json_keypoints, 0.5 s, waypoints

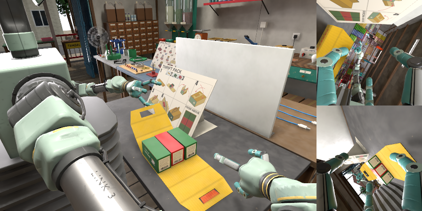R 473 -357 115, 36 81 -47, -89 15 -44, 108, tips 0 -62 146, 54 31 147, -53 31 146. L 451 111 200, 37 -93 0, 81 32 50, 108, tips 0 62 147, 54 -31 147, -53 -31 147. Base. Camera 71 -599 532, 45 78 -44, 85 -52 -4
{"right": {"points": [429.6, -453.5, 170.7, 529.9, -366.1, 142.8, 416.4, -347.3, 86.8], "thumb": [0.0, -62.3, 146.5], "index": [53.6, 31.0, 146.7], "middle": [-53.4, 31.0, 146.3]}, "left": {"points": [406.7, 222.7, 199.8, 502.7, 131.7, 231.8, 399.3, 90.7, 167.7], "thumb": [0.0, 62.3, 146.9], "index": [54.2, -31.1, 146.6], "middle": [-53.4, -31.2, 146.9]}, "base": [0.0, 0.0, 0.000]}

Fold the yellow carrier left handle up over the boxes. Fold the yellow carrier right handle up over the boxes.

{"right": {"points": [432.8, -434.7, 137.0, 531.9, -356.2, 86.6, 414.5, -344.8, 36.5], "thumb": [0.0, -62.4, 146.5], "index": [53.1, 31.2, 146.5], "middle": [-53.7, 31.1, 146.3]}, "left": {"points": [406.7, 222.7, 199.8, 502.6, 131.7, 231.9, 399.4, 90.6, 167.8], "thumb": [0.0, 62.3, 147.1], "index": [53.3, -31.3, 146.9], "middle": [-53.7, -31.4, 146.8]}, "base": [0.1, 0.1, 0.000]}
